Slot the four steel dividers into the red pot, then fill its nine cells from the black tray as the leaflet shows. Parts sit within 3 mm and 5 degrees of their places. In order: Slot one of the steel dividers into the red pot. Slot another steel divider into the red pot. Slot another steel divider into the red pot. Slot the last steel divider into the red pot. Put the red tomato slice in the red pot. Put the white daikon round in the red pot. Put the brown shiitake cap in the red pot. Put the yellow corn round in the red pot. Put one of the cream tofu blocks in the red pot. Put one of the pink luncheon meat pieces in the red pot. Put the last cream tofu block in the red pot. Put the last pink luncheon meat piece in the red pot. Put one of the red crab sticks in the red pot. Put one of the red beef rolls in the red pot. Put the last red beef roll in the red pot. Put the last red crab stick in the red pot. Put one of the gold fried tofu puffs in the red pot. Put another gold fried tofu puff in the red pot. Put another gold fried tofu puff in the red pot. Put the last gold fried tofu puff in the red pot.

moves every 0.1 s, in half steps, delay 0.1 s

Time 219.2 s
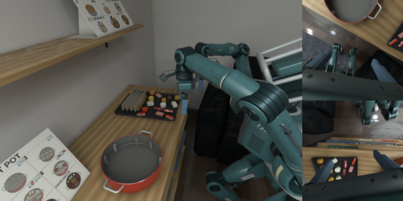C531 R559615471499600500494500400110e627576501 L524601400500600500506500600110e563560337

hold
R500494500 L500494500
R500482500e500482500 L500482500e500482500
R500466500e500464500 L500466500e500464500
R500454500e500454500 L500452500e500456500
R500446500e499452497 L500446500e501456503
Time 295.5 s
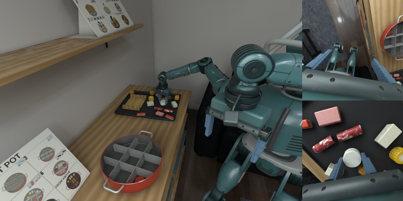C531 R508668519499600501416499554045e576588492 L541584324500600500435500576110e612543305

R479428461500490500500
R469448441500484500500
R457464422500478500500
R448480409500476500500
R446494404500476500500e461502495
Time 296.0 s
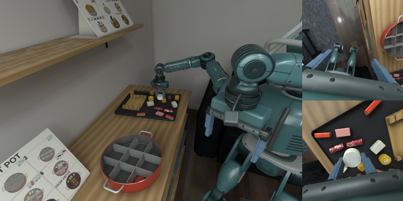C531 R500653504499600501409499542045e573583490 L541584323500600500435500576110e612542305

R447502402500474500500e453508495
R445506401498474499500e448510493
R445506401498474499500e440514490
R446506404500474500500e439518488
R447508402500474500500e434522484
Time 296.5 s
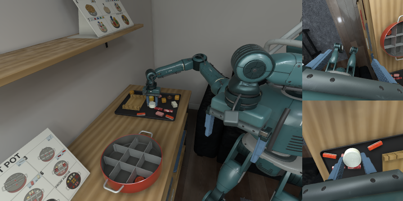C531 R485653477499600500402499519045e558586488 L541584324500600500435500576110e612543305

R447508402500476500500e431526479
R444506403500476500500e427530473
R444506403500474500500e426538469
R447506402499474502500
R445506399499474502500
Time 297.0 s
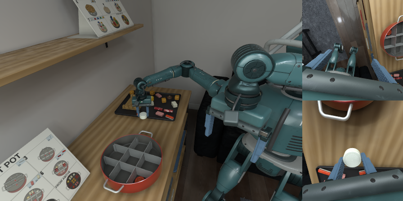C531 R471655450499600500400499495045e538595480 L541584324500600500435500576110e612543305

R446506404500474500500
R446508404500474500500
R448508404500474500500
R449506407499476502500
R457506420499480502500
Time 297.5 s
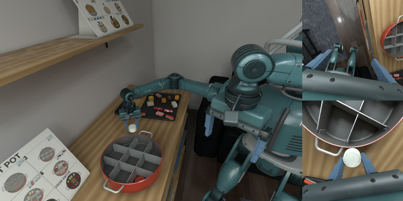C531 R457657424499600500404499471045e519608463 L541584324500600500435500576110e612543305

R469504443500486500500
R481502468500492500500
R492500487
R499500497499498502500
hold
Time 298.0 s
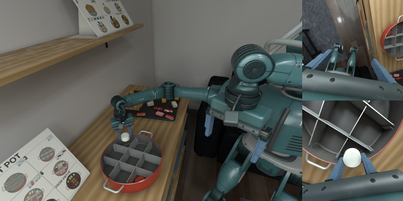C531 R451658413499600500407499462045e514611455 L541584323500600500435500576110e612543305

hold
hold
R500518500
R500538500
R500550500e503504503
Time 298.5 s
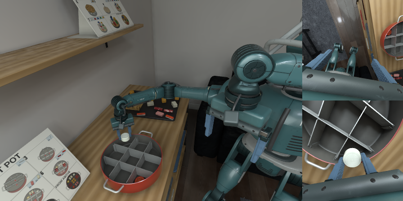C531 R451660413498600500408498462045e514612455 L541584323500600500435500576110e612543305

R500554500
R502554501
R502556501
R500546500
R498534499
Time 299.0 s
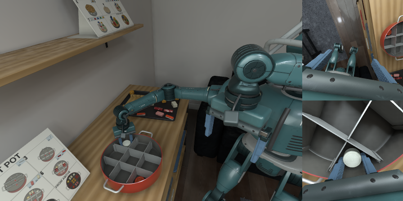C531 R451675413499600500408499462045e514615455 L541584324500600500435500576110e612542305

R500518500
hold
hold
R500500500500500500503
hold
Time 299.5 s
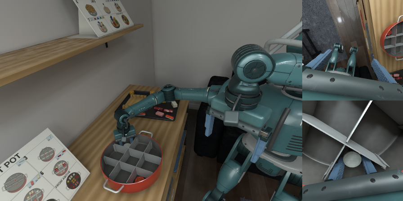C531 R451678413498600500408498462045e514615455 L541584323500600500435500576110e612542305

R500488500
R500464500
R500440500
R500424500
R503426505500502500500
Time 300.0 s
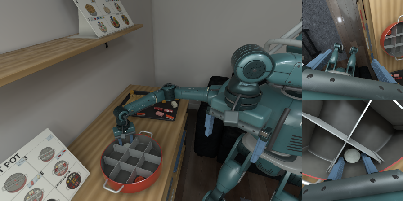C531 R451669413498600500408498462048e514612455 L541584323500600500435500576110e612542305

R509438516500506500500
R520454534500512500500
R530466556500518500500
R540476575501522498500
R546486587501526498500
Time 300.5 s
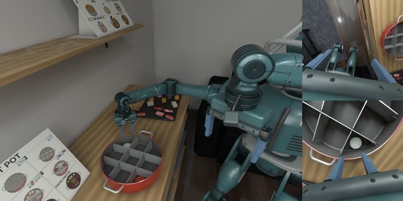C531 R456655422498600500404498472048e521606466 L541584323500600500435500576110e612543305

R551496593500530500500
R552502596500530500500
R551502593500530500500e567456550
R549504593500530500500e569464545
R551506593500530500500e571466539
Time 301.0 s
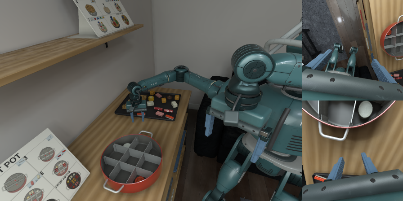C531 R469655447498600501400498499048e540594482 L541584323500600500435500576110e612543305

R551506593499530497500e568460529
R551506593501530498500e566466524
R551504593500528500500
R552504591500528500500
R550504595500530500500
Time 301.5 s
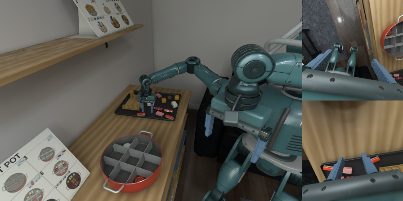C531 R483656473499600500404499526048e558585488 L541584324500600500435500576110e612542305

R549506593500530500500
R551506593501530498500e550494508
R551506593501530498500e546498507
R551504593500530500500e542498506
R551504593500528500500e537498504
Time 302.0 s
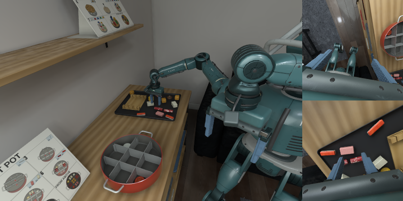C531 R497658498499600500415499553048e571583490 L541584323500600500435500576110e612543305

R552506591500528500500e532506505
R550506591500530500500
R549506593500530500500
R551506593501530498500
R551506593501528498500
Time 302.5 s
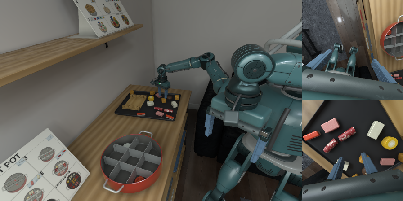C531 R510659524499600500433500574048e576585491 L541584323500600500435500576110e612543305

R550504591500528500500
R545504585502526501500
R540504570502522501500
R528504549500516500500
R516502529500510500500
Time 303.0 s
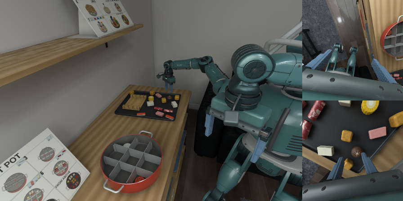C531 R523661546500600500452500588048e574591492 L541584324500600500435500576110e612543305

R506500513
hold
hold
hold
R499518502501500498510
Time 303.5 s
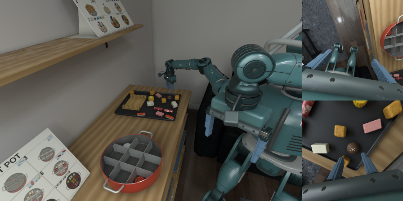C531 R524661548500600500454500589048e573592492 L541584323500600500435500576110e612543305

R499538502
R499548502
R502550501
R500550500
R500548500
